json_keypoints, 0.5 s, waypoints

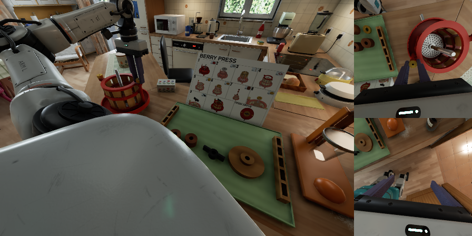R 329 -280 347, 0 0 -100, 0 -100 0, 128. L 250 629 196, 0 0 -100, -50 87 0, 27. Base. Head 58 44. Camera 113 70 471, 38 61 -69, 85 -53 0
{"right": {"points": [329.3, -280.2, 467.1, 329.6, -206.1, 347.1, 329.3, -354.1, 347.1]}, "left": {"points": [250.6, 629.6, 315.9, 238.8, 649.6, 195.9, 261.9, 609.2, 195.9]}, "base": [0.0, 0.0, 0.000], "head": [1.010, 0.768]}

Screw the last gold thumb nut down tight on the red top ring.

{"right": {"points": [329.4, -280.4, 467.0, 329.6, -206.4, 347.0, 329.5, -354.4, 347.0]}, "left": {"points": [251.3, 629.2, 316.4, 228.7, 649.8, 196.4, 273.9, 608.1, 196.5]}, "head": [1.008, 0.768]}
